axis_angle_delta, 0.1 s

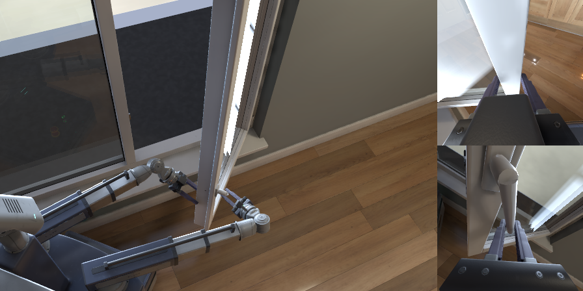R 559 -460 676, 49 77 -40, 87 -39 31, 18. L 518 -348 634, 0 -82 -57, -100 0 0, 47. Camera -274 -589 2334, 53 12 -84, 34 -94 8

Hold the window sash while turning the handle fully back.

right position: -2.0 0.1 -0.6; rotation: 0.33 0.83 -0.44 9.5; gripper: 0.0
left position: 0.1 0.0 0.0; rotation: 0.84 0.54 -0.08 0.1; gripper: 3.7
